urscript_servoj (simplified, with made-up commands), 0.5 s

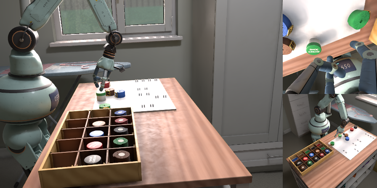R joints -8 31 121 -6 44 153, 315 30 103, -35 -11 -93, -70 -63 34, 54, tips 0 28 103, 58 33 147, -9 5 147. Torso joints 314. Base. Camera 441 -1333 475, 6 95 -30, 100 -8 -4
servoj([-0.1399, 0.5497, 2.1199, -0.1066, 0.7695, 2.6677])
rq_move(158)
set_thumb([0.000, 0.028, 0.103])
set_index([0.058, 0.033, 0.147])
set_middle([-0.009, 0.005, 0.147])
set_torso([0.314])
set_base([0.000, 0.000, 0.0000])

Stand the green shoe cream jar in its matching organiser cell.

servoj([-0.2979, 0.6000, 2.0735, -0.0006, 0.7556, 2.7931])
set_thumb([0.000, 0.029, 0.102])
